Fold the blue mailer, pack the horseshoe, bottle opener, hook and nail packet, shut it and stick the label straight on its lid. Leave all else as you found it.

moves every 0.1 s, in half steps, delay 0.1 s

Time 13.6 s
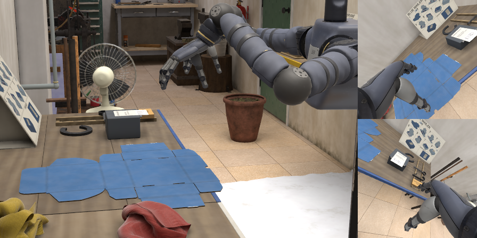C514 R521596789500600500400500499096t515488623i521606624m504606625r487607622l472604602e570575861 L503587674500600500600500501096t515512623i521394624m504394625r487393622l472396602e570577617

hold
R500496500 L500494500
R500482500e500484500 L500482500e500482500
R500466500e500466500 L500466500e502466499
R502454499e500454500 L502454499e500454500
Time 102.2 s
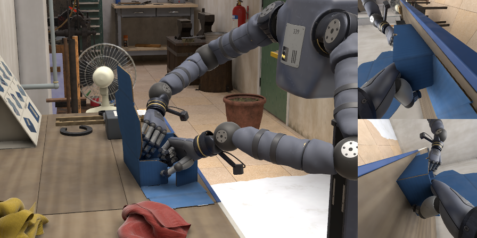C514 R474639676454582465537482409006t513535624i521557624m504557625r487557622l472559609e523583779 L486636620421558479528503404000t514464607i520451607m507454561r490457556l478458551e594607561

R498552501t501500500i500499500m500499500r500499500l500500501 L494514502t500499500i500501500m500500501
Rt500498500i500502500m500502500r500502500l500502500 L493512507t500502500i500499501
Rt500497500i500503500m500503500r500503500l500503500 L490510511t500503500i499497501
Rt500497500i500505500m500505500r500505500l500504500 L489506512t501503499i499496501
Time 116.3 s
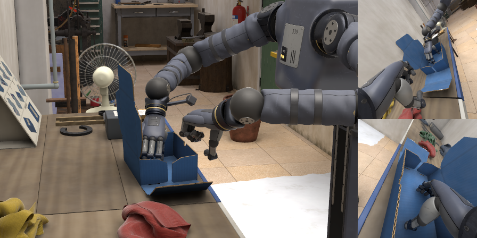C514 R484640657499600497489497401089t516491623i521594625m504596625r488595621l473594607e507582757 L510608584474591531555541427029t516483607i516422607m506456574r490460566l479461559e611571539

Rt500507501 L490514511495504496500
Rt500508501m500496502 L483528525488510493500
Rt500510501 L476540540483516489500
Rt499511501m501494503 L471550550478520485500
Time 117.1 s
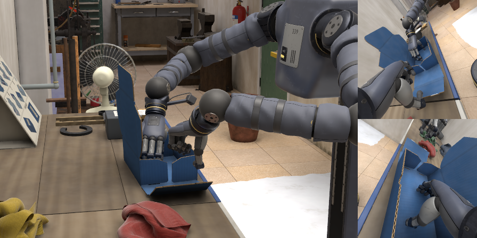C514 R484640657499600498489498401084t516497624i521594625m504597626r488595621l473594607e507581757 L505621597490598516543518412029t516483607i516422607m506456574r490460566l479461559e592584545

Rt499510501 L477556546485514491500
R503534508505500497500t499511501 L480556539491508494500
Rm500492501 L484544534
Rt499512501m500491501 L486528530
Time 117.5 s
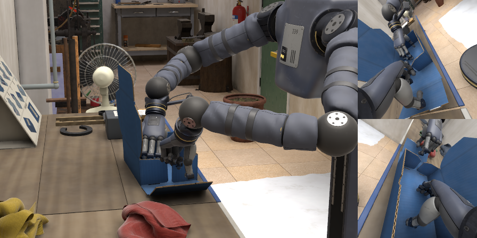C514 R484640657499600498489498401083t515497624i521594625m504596626r488595621l473594607e507581757 L501633607498600505535505406029t516483607i516422607m506456574r490460566l479461559e580590551

Rt499512501 L488516529
L487508528
Rt499513501m501490501 L490504518
L495502503
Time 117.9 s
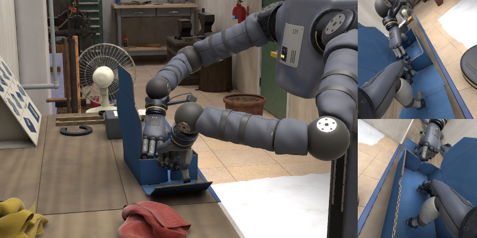C514 R484640657499600498489498401083t515497624i521594625m504596625r488595621l473594607e507581757 L499637614498600505534505406029t516483607i516422607m506456574r490460566l479461559e576593555

Rt499514502 L502494477
Rm501489501 L508482457503500501500
Rt499515502 L506466451508500502500
L499456455512500504500
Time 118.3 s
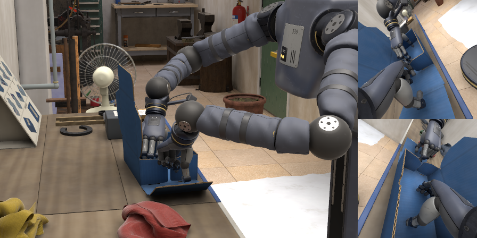C514 R484640657499600498489498401083t515497624i521594625m504596625r488595621l473594607e507581757 L500635610498600505535506406029t516483607i516422607m506456574r490460566l479461559e578592553

Rt499516501m501489501 L496458464512500504500
Rt499517501 L495468474509500503500
Rm501488500 L496484486506500501500e505488490
hold
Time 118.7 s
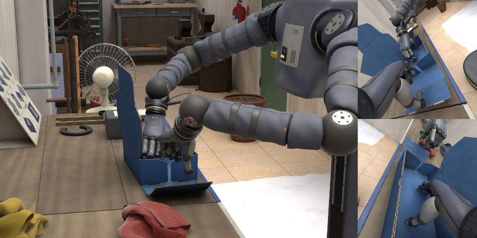C514 R484640657499600498489498401083t515497624i521594625m504596625r488595621l473594607e507581757 L501626603495599513534514407029t516483607i516422607m506456574r490460566l479461559e582588549

Rm501487500 L494502499
Rt499517501
L496504498502500499500
R501534509 L499516484507500503500
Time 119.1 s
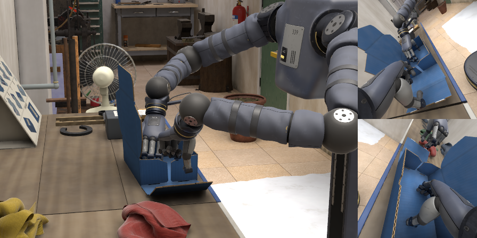C514 R484640657499600499489499401080t515498624i521594625m504592624r488595621l473594607e507581757 L500625602494599514534515407029t516483607i516422607m506456574r490460566l479461559e582587549

Rt499517500m500492502 L505528468513500506500
Rm500493502 L511544455519500507500
Rt499517500m500494502 L510556453520500506500
Rm500495502 L506568462514500503500
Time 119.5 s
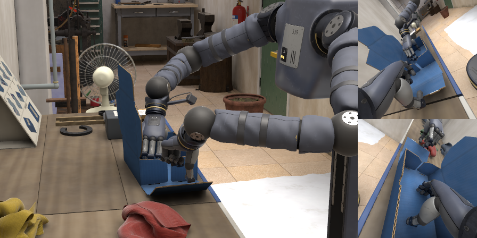C514 R484640657499600499489499401077t514501624i521594625m504591625r488595621l473594607e507581757 L502630597491597523533525409029t516483607i516422607m506456574r490460566l479461559e588589548

Rt500513501m500496502 L501568480
Rt500511501m500497502 L495546503500500500500
Rt500508501 L490518521
Rt499506501m500499501 L485504529
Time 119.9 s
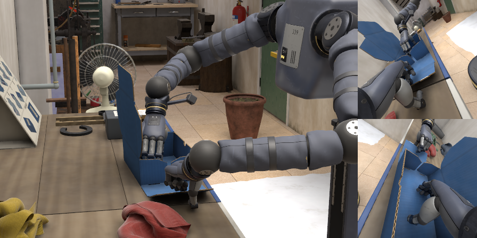C514 R484640657499600499489499401071t515507625i521594625m504590626r488595621l473594607e507581757 L503642592489595529533531411029t516483607i516422607m506456574r490460566l479461559e590594551

Rt499503500 L484496530
Rt499502500m499500501 L485470529
Rt499500500m499501501 L487442528497500499500
Rt499499500m499502501 L485430531496500498500
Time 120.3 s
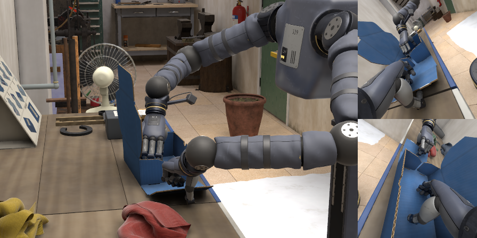C514 R484640657499600499489499401070t515507625i521594625m504590626r488595621l473594607e507581757 L501639599489595529533531411029t516483607i516422607m506456574r490460566l479461559e588595552

Rt500498500m500503501 L483432540495498496500e476476489
Rt500496500m500504500 L479438548493498497500t500501500e468478495
Rt500495500m500505500 L476444551493498497500
Rt500493500m499506501 L475450560493500497500
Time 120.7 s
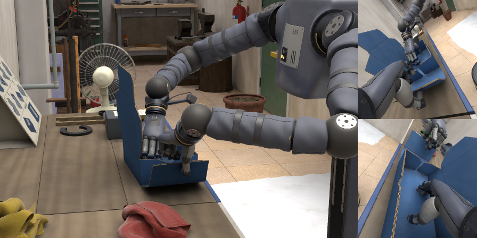C514 R484640657499600499489499401070t515507625i521594625m504590625r488595621l473594607e507581757 L499626605490596525534527410030t516484607i516422607m506456574r490460566l479461559e583590550

Rt500492500m499507501 L473458565492500495500
Rt500491500m499508501 L472468571492500495500
Rt500490499m500509501 L470476575493498497500t500499499
Rt500489499m500510501 L468486576493498497500
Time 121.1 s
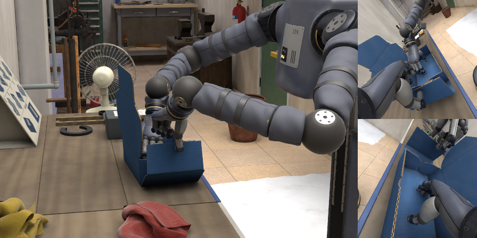C514 R484640657499600500489500401071t515506625i521594625m504590625r488595621l473594607e506581756 L495615620493598519535520409031t516485607i516422607m506456574r490460566l479461559e572589554

Rt500488499 L468496576492500495500
Rt500487499m500510501 L470508575492500495500t499499499
R502536513t500486499 L473512568493500497500
Rt500485498m499509501 L481510541
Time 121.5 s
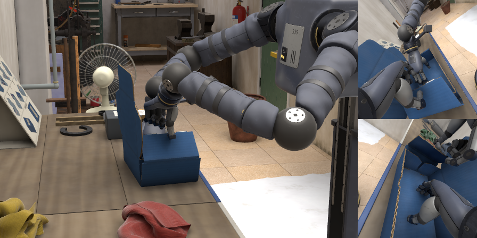C514 R484640656499600500489500401073t515505625i521594625m504593625r488595621l473594607e506581756 L489613636495599514536514408030t516484607i516422607m506456574r490460566l479461559e559590562

Rt501484497 L493504507
Rt501487497 L508496461504500502500t500501500
Rt501493498m499503501 L522488424507500503500
Rt501497499m499501501 L528496400508500502500
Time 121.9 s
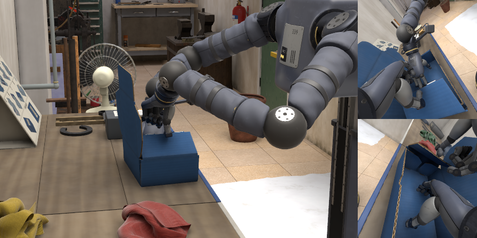C514 R484640657499600498489498401088t515493623i521594625m504599625r488595621l473594607e507582757 L489613638495599513536514408029t515483606i516422607m506456574r490460566l479461559e558590563

Rt501500500m499500502 L529504398508500502500
Rt501503501m499500502 L527492406507500503500t501501500
Rt501505501m499499502 L527474413507496503500
Rt501507501m500498502 L532474414510488505500e582468454
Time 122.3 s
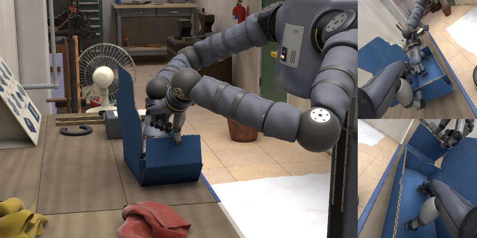C514 R484640657499600497489497401091t515490623i521594625m504598625r488595621l473594607e507582758 L495612617492598518536520409030t516484607i516422607m506456574r490460566l479461559e573588552

Rt501508501m500497502 L540488412514480507500
Rt501510501m499495502 L547498407517474511500
Rt501511501m499494502 L548502409517472511500
Rt501512501m499493502 L539504424515476509500
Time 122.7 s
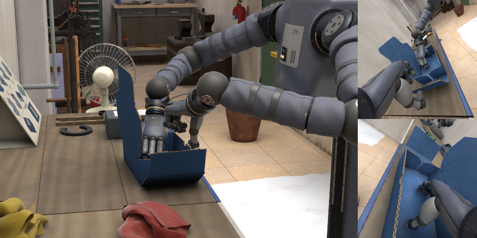C514 R484640657499600498489498401089t515492623i521594625m504600625r488595621l473594607e507582758 L504607599483595526546531417030t516484607i516422607m506456574r490460566l479461559e594580543

Rt501511501m500492502 L528504444512482507500
Rt500511501m500491502 L511506469507490503500
Rt500511501m500491502
Rm500490502 L494504499
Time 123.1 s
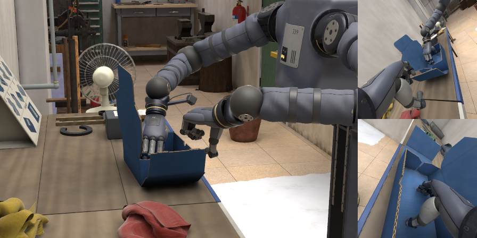C514 R484640657499600498489498401084t516497624i521594625m504598625r488595621l473594607e507581757 L511607587474591531555541427030t516484607i516422607m506456574r490460566l479461559e611571539

Rt500511501m500490502
Rm500489501 L494502499
Lt500502504i500497506m500500504r500500501
Rt500511501m500488501 Lt503509512i501488514m499498521r500502512l501501504
Lt500518516i502479516m498477542r498487541l501499526
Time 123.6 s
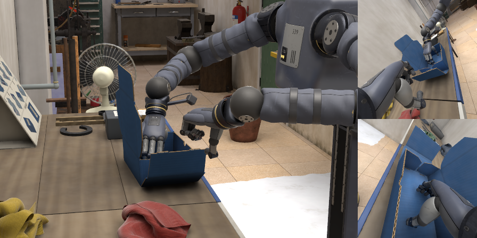C514 R484640657499600498489498401083t515498624i521594625m504597625r488595621l473594607e507581757 L511607586474591531555541427031t516485608i516421609m506457575r490460566l479461559e611572539

Rm500487501 Lt498524512i504477510m498445545r497454554l497476546
Rt500512502 Lt499518505i505486503m499446529r497436541l492441540
Rm500486501 Lt499510500m500464510r499445515l492438517
Lt499504499i502499500m500482500r501476500l496462499
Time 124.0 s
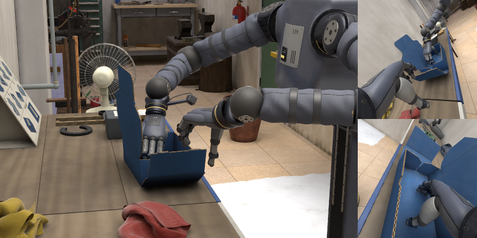C514 R484640657499600498489498401082t515498624i521594625m504597625r488595621l473594607e507581757 L511607586474591531555540427090t516508624i519395624m504412625r487422622l476439607e611572539

Rt500512501m500486501 Lr500490498l500486495
Rm501486500 Ll501495497
Rm501485500 L496504501t500492501i500504501m500504499r500503500l501501501
R500528512 L494512499500498500500t500489501i500512501m500511500r500512500l500509504
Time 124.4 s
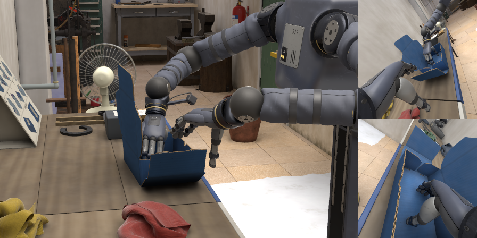C514 R484640657499600499489499401079t515500625i521594625m504595625r488595621l473594607e507581757 L511607586474591531555541427096t515512623i521394624m504394626r487395622l472399604e611572539

R502520511 L494520494501494502500t500485501i500512501m500512500l500510504
R501508509t500509501m500493501 L493530493504492502500t500488500i500512500m500512500r500511500l500508503
R501498509m500495501 L494534494507492503500t500495500i500504500m500505500r500505500
R500498514t500504500m500498501 L497536495506492506500t500496500i500504500m500505500r500505500e509512506
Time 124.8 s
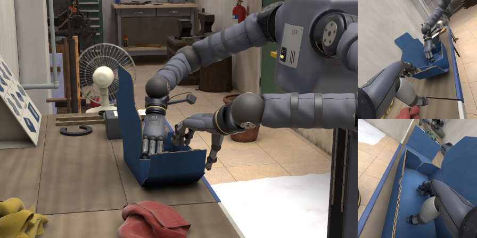C514 R484640658500600500489500401070t515505625i521594625m504587625r488595621l473594607e507581757 L510611585472591531557542429075t515497624i521408626m504407625r487407622l473409608e612573540

R499500520t500498500m500502501 L498534497506490506500t500494500m500501500r500503500
R500512514t500492499m500505500 L498536497505490504500t500481499i500508500m500504500
R500524507t500491499m500506500 L498536497505490504500t500496500i500502500m500502500
R501530504t500493499m500506500 L497536495505490504500t500505500
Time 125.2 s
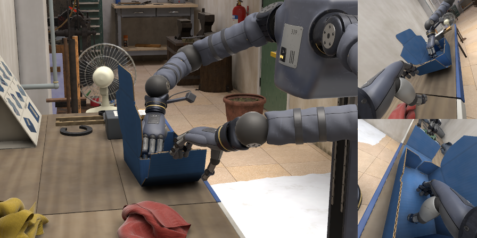C514 R484640660500600500489500401067t515508625i521594625m504586626r488595621l473594607e508581760 L509618585467588533560547435066t515492624i521411626m504411625r488412622l472410609e614576541

R501536504t500493499m499508500 L493536497507492503500
Rt500492499m499510500 L489530505505494504500
Rm499512500 L485522517505496504500
Rt500492499m499513501 L477506534504504507500
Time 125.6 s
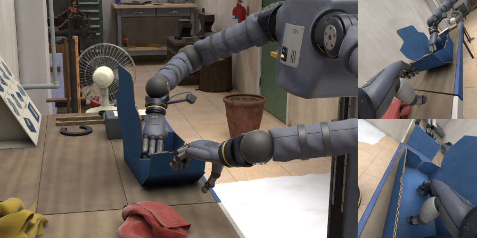C514 R484640659500600500489500401072t515503624i521594625m504586624r488595621l473594607e507581759 L508625584462585535562552441065t515493624i521413626m504413625r488412622l472410609e616582544

Rm500512501 L468490550504512507500
Rt500491499m500511501 L464478555504518509500
L466474554506524513500e453534516
Rt500490499m500510501 L467476552507530514500e447538521
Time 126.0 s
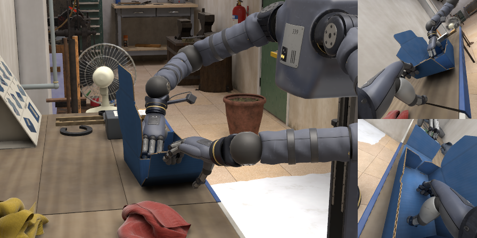C514 R484640659500600500489500401076t515502624i521594625m504593624r488595621l473594607e507581759 L503624594460582541555557439065t515493624i521413626m504413625r488412622l472410609e610590547

L466478554508532516500e440540525
Rt500489499 L465486556509532513500
Rm500508501 L466492558508530512500
L468504557507524510500
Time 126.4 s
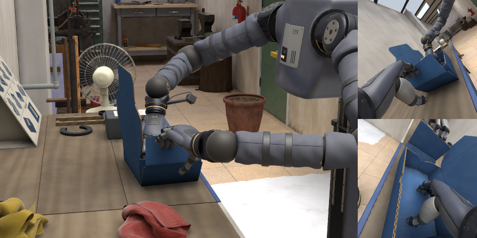C514 R484640659499600500489500401078t515501624i521594625m504596625r488595621l473594607e507581759 L497619606462575554533566432065t515493624i521414626m504413625r488412622l472410609e598598553

Rt500491499m500505502 L470514553505520508500
L472520549504518507500
Rt500498500m499503502 L473520546503516505500
Rt501501500m499502502 L474520541498512504500
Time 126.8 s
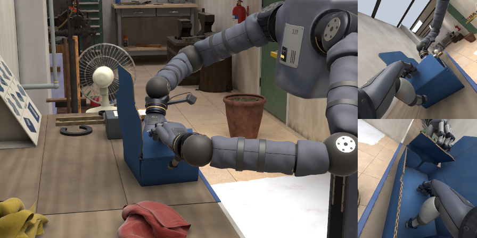C514 R484640660499600498489498401089t515492624i521594625m504598625r488595621l473594607e508581759 L492620618467570564517571431065t515493624i521413625m504413625r488412622l472410609e586604561

Rt501503500m499501502 L478518536491510501500
Rt501505501m499500503 L483516525479504497500e478484493
Rt501507501 L490512518469496496500
Rt501508501m499498502 L493510512465492497500
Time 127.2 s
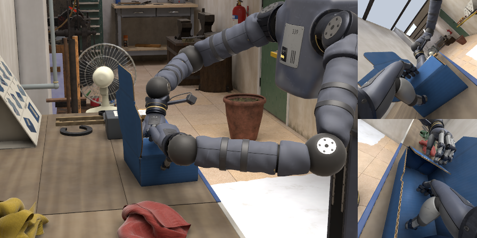C514 R484640660499600498489498401090t515491623i521594625m504598625r488595621l473594607e508581760 L489623625470571563510568428066t515493624i521413625m504413625r488412622l472410609e578605564

Rt501509502m499497502 L495510510466494496500
Rt501510502 L494508509471494495500
Rt501511502m500495502 L494508506479496497500
Rt501513502m500494502 L495506503487498499500
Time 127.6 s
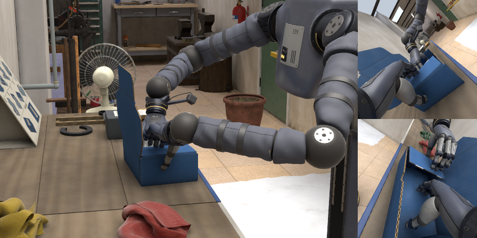C514 R484640660499600497489497401089t515492623i521594625m504599625r488595621l473594607e508581760 L488625627470587540516546413066t515493624i521413625m504413625r488412622l472410609e576599559

Rt501515502m500493502
Rt501516502m500492502 Li500501500
Rt501517502m500491502
Rt501517501 Lt500496500i500504500m500504500r500504500l500506500
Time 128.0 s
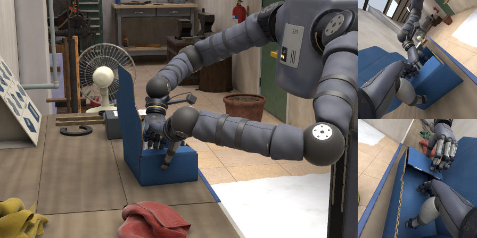C514 R484640660499600498489498401087t515494624i521594625m504599625r488595621l473594607e508581760 L488625628470589535517541410066t515493624i521413625m504413625r488412622l472410609e575598559

Rt501517501m500490501 L495508503493498500500t500488500i500512500m500512500r500512500l500514500
Rt501516501 L496512505487496502500t500488500m500512500l500513500
Rt500515501m500489501 L498516504481494503500t500489500i500498500m500512500r500512500l500512500
Rm500488501 L499520506477494505500t500494499i500502499m500501499r500503500l500500501
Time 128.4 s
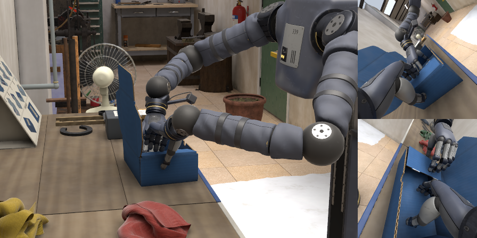C514 R484640660499600498489498401082t516499624i521594625m504598625r488595621l473594607e508581759 L488626628469590530518537409051t515486625i521419626m504422625r488422622l472422609e575597558

Rt500514501 L500524507473494506500t501496499l500498500
Rt499513501m501488501 L500524507473494506500t502494499i500507499m500501499r500501500l500499500
Rt499512501m501488501 L499522503479494509500i500505500m500503500
Rt499510501m501487501 L500522500487496509500t502494500r500503500l500502500
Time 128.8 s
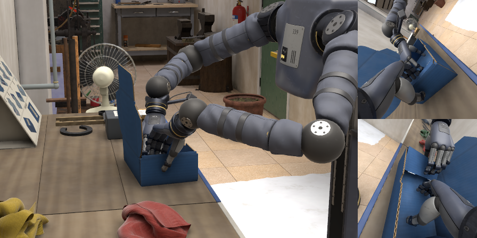C514 R484640659499600499489499401078t516502624i521594625m503597625r488595621l473594607e508581759 L489630628463592512521520404045t514482624i521421625m504424625r488426622l472424609e575595557

Rt498509501 L502522499489498509500t501493499i500504500m500502500r500503500l500503500
Rt498507500 L501520497490498511500t501492499i500504500m500502500
Rt498506500 L499520496490498511500t501491499i500505500m500503500r500502500l500503500
Rt497505500m501494500 L501520497492498513500t501491499i500505500m500503500r500502500e516502495
